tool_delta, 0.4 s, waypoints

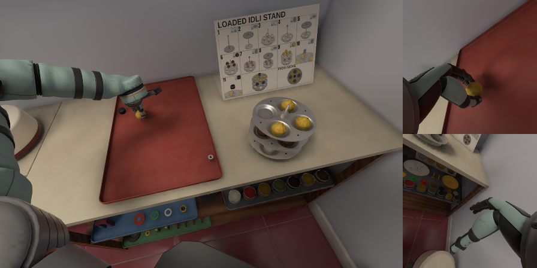R 455 434 -43, -8 100 -4, 38 7 92, 81, tips 13 -10 103, 18 89 104, 3 90 105. L -283 464 477, 0 100 0, 68 0 -73, 30, tips 12 -18 104, 20 -60 105, 5 -61 105. Base. Head 22 41. Camera 507, -6 79 61, 100 8 0

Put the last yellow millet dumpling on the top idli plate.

R499500500500500500500 L576621447500500511485t501494499i500503500m500502499 B500500500
